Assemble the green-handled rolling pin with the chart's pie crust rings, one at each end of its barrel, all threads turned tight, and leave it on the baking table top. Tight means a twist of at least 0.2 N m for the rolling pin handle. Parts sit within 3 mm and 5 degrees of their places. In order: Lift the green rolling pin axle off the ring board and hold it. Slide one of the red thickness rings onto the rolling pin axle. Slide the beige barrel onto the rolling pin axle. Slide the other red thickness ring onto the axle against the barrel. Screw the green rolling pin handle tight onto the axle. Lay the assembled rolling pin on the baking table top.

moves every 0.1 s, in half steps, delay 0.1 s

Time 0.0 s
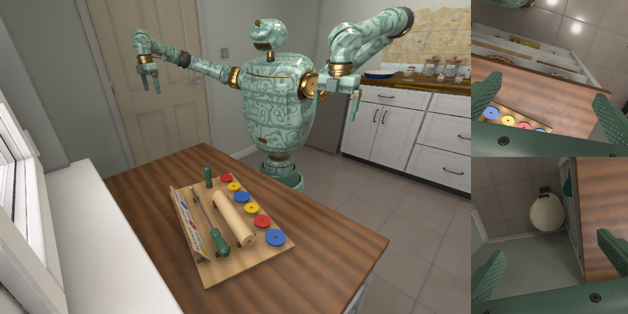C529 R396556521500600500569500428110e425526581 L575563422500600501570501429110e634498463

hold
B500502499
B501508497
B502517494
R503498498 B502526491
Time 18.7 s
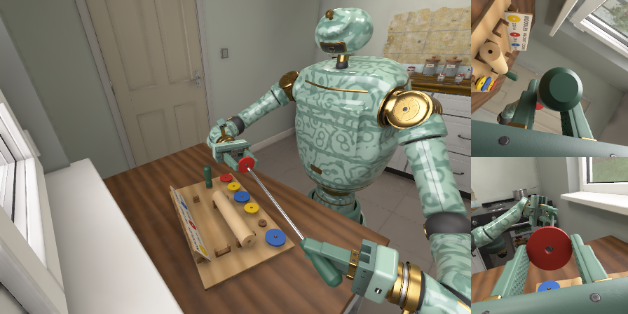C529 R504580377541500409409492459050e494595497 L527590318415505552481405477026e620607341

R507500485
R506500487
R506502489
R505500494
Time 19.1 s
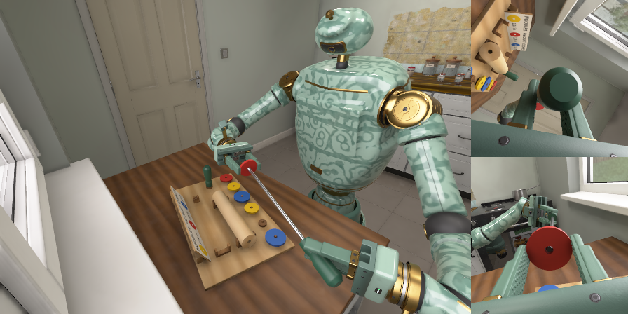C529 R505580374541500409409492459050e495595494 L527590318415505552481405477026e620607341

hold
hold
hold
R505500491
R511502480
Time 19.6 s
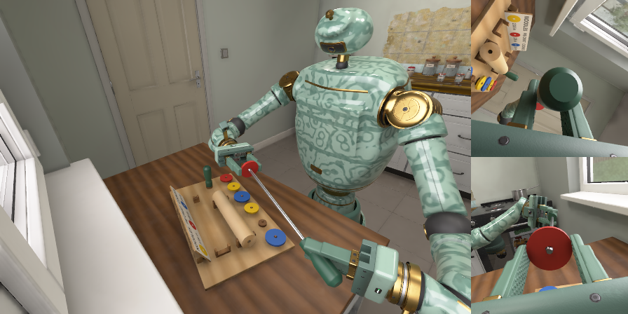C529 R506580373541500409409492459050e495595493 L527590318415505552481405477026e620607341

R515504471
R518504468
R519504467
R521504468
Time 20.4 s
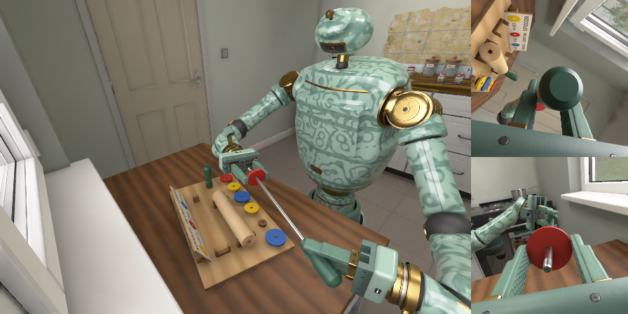C529 R509582365541500409409492459050e496595485 L527590318415505553481405477025e620607341

R499500502500500500516
hold
hold
R502498501
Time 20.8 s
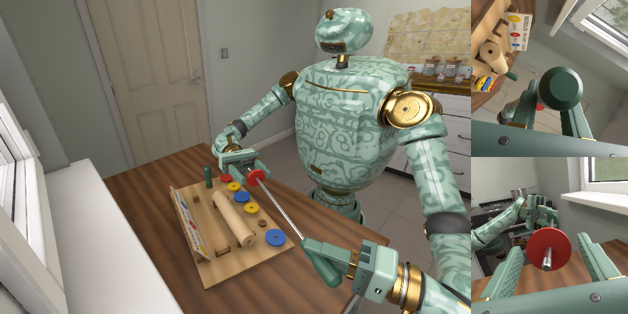C529 R509582365541500409409492459066e496595485 L527590318415505552481405477025e620607341

R500498503
R498496512
R491496524
R481492546 L502498501
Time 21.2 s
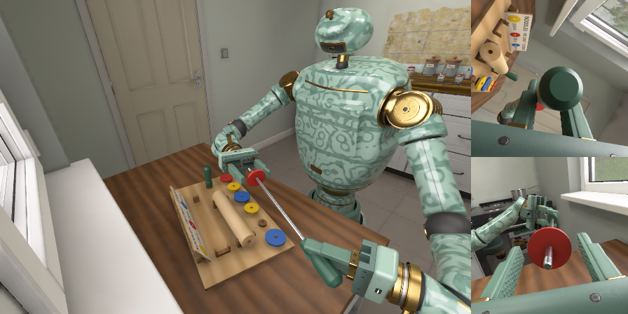C529 R509581366541500409409492459066e496595486 L528590318415505552481405477025e620607341

R474490564
R472492567502500501500 L502496501
R473498556506500502500 L504494501500500503500
R481508531513500506500 L510492498499498504500
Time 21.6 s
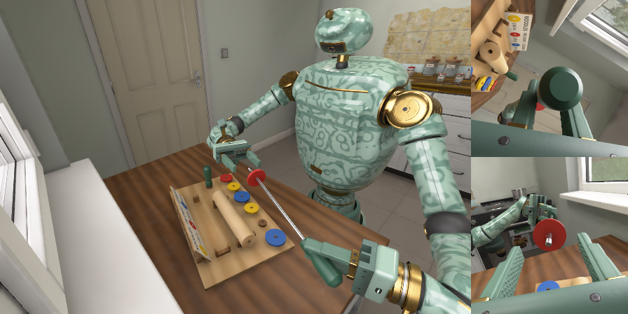C529 R503580379541501409409492459066e494595497 L528590318415505552481405477025e621607341

R487518510522500510500 L513490497496498505500
R488526498527500514500 L515488497496498505500
R488532496532502515500 L518484497497498507500
R488534496533502516500 L519484495497498507500
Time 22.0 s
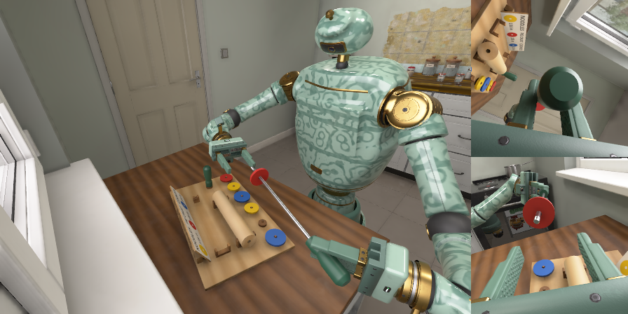C529 R500585381540520410410492458066e490587501 L530588317414503551484403479025e622608341

R485534496533502516500 L519486495495496506500
R485534496533502516500 L518486497495496506500
R485532496534502515500 L518484497497498507500
R487532497534502515500 L517484495497498507500
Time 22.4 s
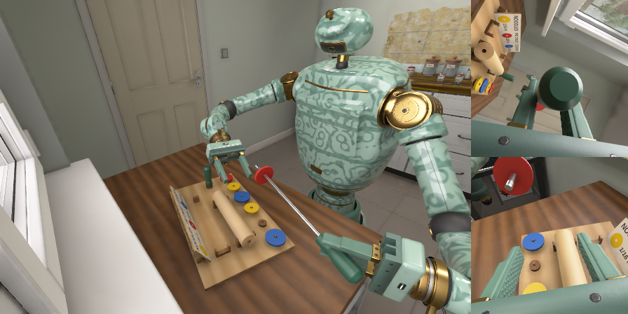C529 R496592380535545418410492458066e485575497 L534585316413500549490402482025e625608342

R486534499533504516500e491446470 L518484494495498506500
R486532499533502516500e495446465 L518484497495498506500
R483530499532502515500 L518484497497496507500
R486530499533502516500 L519484495497496507500
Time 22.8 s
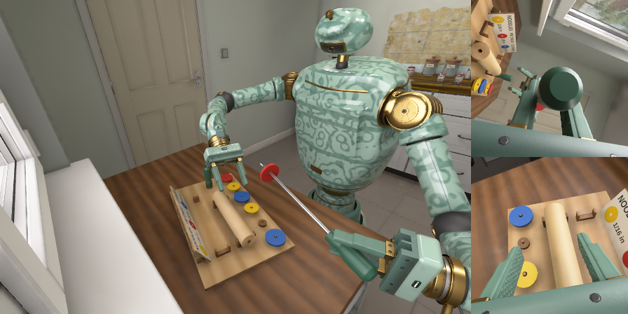C529 R493599379527567431410492457066e483564491 L538582315412498547495401486025e626609342

R486532499533502516500 L519486495495498506500e516498500
R486528499530502514500 L517486495495498506500
R487522500526502513500 L514486498498498506500
R492514501518502509500 L510490500
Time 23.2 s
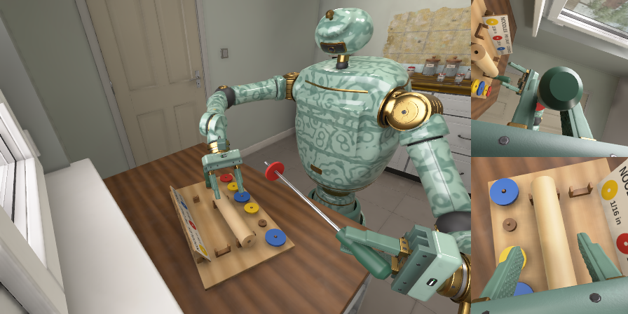C529 R489606379518583447410492457066e485557481 L541579313411495545499401489025e629609343

R496508502511502506500 L506494499499500502500
R499504502505500504500 L503496500499500502500
L503496500
hold
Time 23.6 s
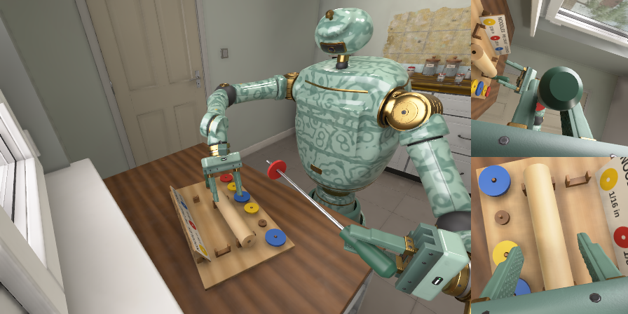C529 R488608379514587453410492457066e486554477 L542578313411495545501401489025e630609343

R502498501500500500500
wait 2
R501508496
R503520490
R508540481
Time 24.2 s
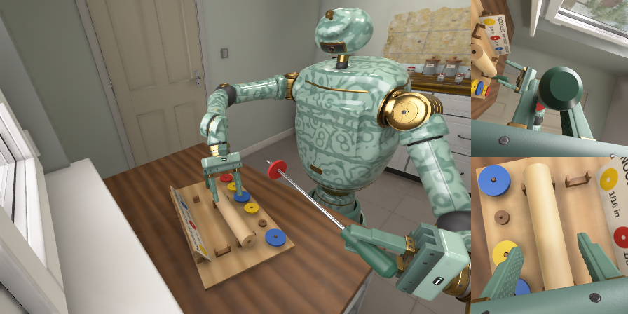C529 R488608379514587454410492457066e486554476 L543578313411495545501401489025e630609343

R512552476502500501500
R509552479
R504544488
R503534497
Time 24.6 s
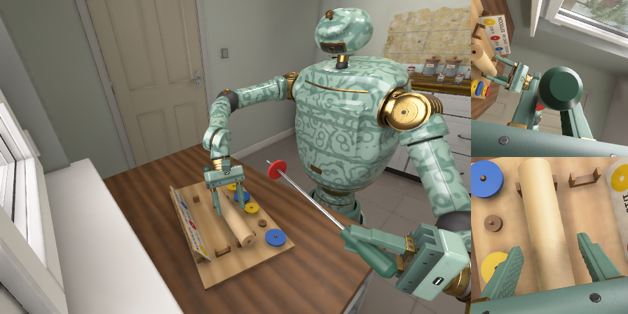C529 R490618374514588454410492456066e489559471 L543578313411495545501401489025e630609343

R502524501
R502514501
R500504500
hold
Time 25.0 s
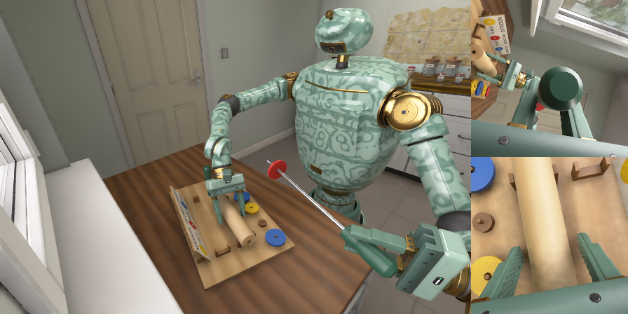C529 R490624374514588454410492457066e489563470 L543578313411495545501401489025e630609343

hold
R502498501500500500460
R502498501500500500460
R502498501500500500460
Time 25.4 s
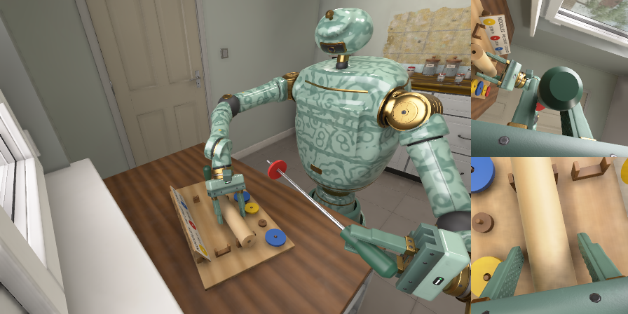C529 R490624374514588454410492457051e489563470 L543578313411495545501401489025e630609343

R500498500500500500460
R500496500500500500490
R500484500500500500490
R500468503500500500490
R501442511
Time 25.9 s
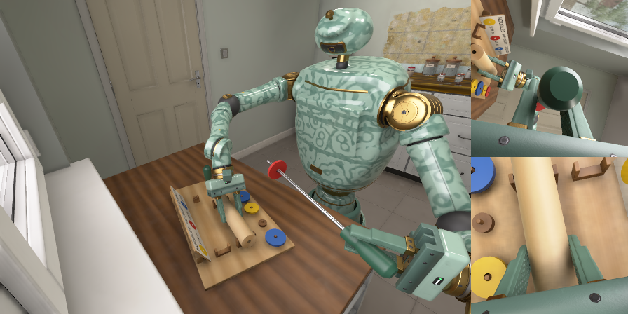C529 R490623373514588455410492457044e489562469 L543578313411495545501401489025e630609343

R501420524
R501408547503500500500
R502412568505500497500
R505414576507498498500
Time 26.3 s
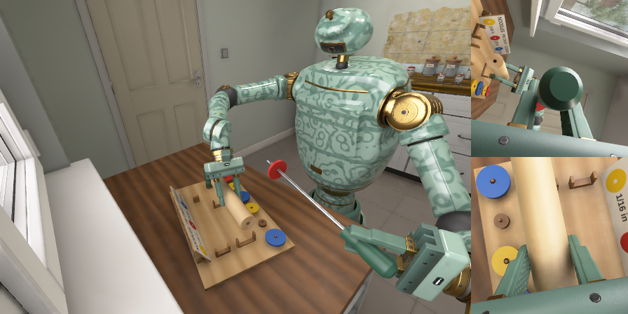C529 R490609378514588455410492457044e486553475 L543578313411495545501401489025e630609343

R512412574507498498500
R521406566507498498500
R529404557508498496500
R538410536510498498500
